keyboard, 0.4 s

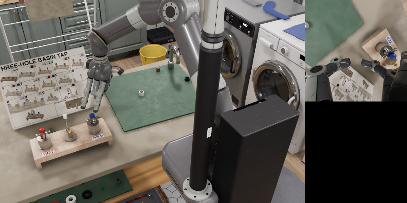R -239 879 1201, -6 100 2, -33 0 -95, 27, tips 0 -27 158, 30 124 158, 0 24 160, -30 120 161. Base. Camera 1054, -1 61 79, 100 2 0

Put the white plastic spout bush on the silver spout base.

> d54 f30 w69 e2 l1 z2 ring 0 0 1
